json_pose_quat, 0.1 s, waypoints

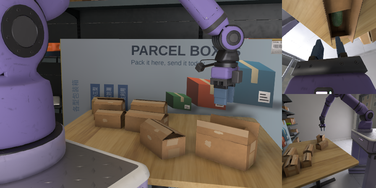R 833 -241 960, 0 -1 -100, 99 -12 0, 36. Camera 29 -481 1135, 81 56 -19, 57 -82 0
{"arm": {"position": [0.833, -0.241, 0.960], "rotation": [0.002, 0.749, 0.662, -0.002], "gripper": 0.036}}

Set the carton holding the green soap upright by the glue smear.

{"arm": {"position": [0.833, -0.241, 0.968], "rotation": [-0.001, 0.749, 0.663, -0.002]}}
